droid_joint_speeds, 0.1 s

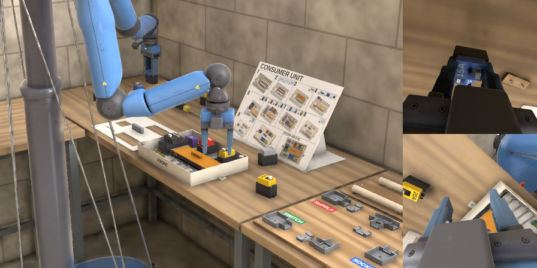R joints 10 0 113 0 -113 91, 416 -274 142, 0 0 -100, -98 19 0, 62. L joints 73 38 50 0 -88 -43, 247 763 108, 1 1 -100, 50 -87 0, 43. Torso joints 775. Base. Camera 196 -2025 850, 9 93 -35, 100 -10 0

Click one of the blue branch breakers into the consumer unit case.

[0.00, 0.00, 0.00, 0.00, 0.00, 0.00, 0.34, -0.17, -0.52, 1.16, 0.02, -0.72, -0.17, 0.64, 0.000, 0.000, 0.000, 0.00]
